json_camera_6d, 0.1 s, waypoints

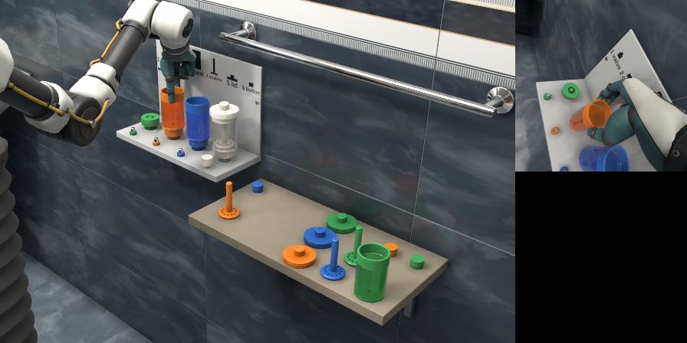R -201 -187 1615, -2 89 46, -5 -46 89, 48, tips 16 16 125, 23 78 125, 6 78 125, -10 41 58, -21 41 53. Base. Camera 760, 2 -89 -46
{"arm": {"position": [-0.201, -0.187, 1.615], "rotation": [-0.998, 0.010, -0.056, -0.054, -0.458, 0.887], "gripper": 0.048, "thumb": [0.016, 0.016, 0.125], "index": [0.023, 0.078, 0.125], "middle": [0.006, 0.078, 0.125], "ring": [-0.010, 0.041, 0.058], "little": [-0.021, 0.041, 0.053]}, "base": [0.000, 0.000, 0.000]}

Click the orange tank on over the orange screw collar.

{"arm": {"position": [-0.202, -0.177, 1.621], "rotation": [-0.998, 0.017, -0.053, -0.054, -0.459, 0.887], "gripper": 0.033, "thumb": [0.017, 0.057, 0.111], "index": [0.022, 0.055, 0.120], "middle": [0.005, 0.057, 0.119], "ring": [-0.010, 0.041, 0.057], "little": [-0.021, 0.041, 0.052]}, "base": [0.000, -0.001, 0.000]}
